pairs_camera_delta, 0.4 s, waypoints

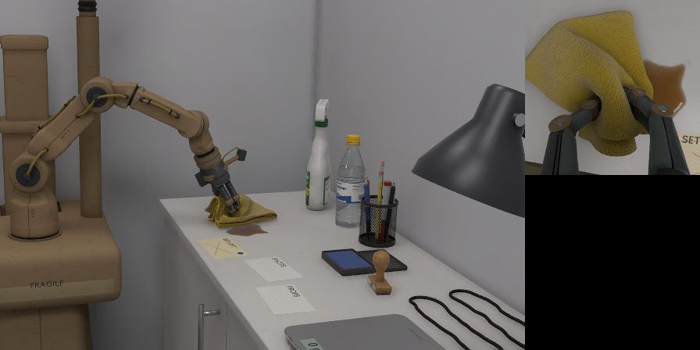R -76 75 1865, 35 83 44, 51 23 -83, 12, tips 0 -13 120, 10 12 122, -10 16 121. Camera 1414, 3 -97 -24

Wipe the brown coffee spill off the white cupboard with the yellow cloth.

position x=+18 y=+24 z=-34 rotation rx=+0.1 ry=+0.8 rz=-0.8 grip=-12 thumb thumb_x=+0 thumb_y=+28 thumb_z=-17 index index_x=+0 index_y=-25 index_z=-12 middle middle_x=+0 middle_y=-19 middle_z=-8
